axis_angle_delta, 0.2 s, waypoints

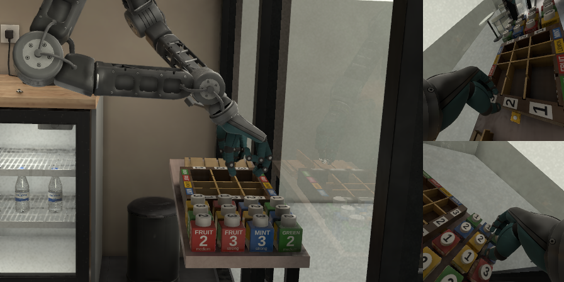R 357 -302 166, 0 0 -100, 99 17 0, 42, tips 15 18 124, 24 75 125, 6 76 125, -10 40 66. L 382 141 84, 4 1 -100, -66 75 -2, 20, tips 15 -29 124, 23 -64 125, 6 -65 125, -10 -40 66. Base. Camera 116 -1829 582, 10 97 -22, 99 -10 4

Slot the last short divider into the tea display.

right position: 0.0 0.0 0.0; gripper: 4.2; thumb: 0.0 0.1 0.0; index: 0.0 0.0 0.0; middle: 0.0 0.0 0.0; ring: 0.0 0.0 0.0
left position: 0.7 3.2 0.0; rotation: -0.04 0.04 1.00 9.0; thumb: 0.0 0.1 0.0; middle: 0.0 0.0 0.0; ring: 0.0 -0.1 -0.1
base: 0.0 0.0 0.0
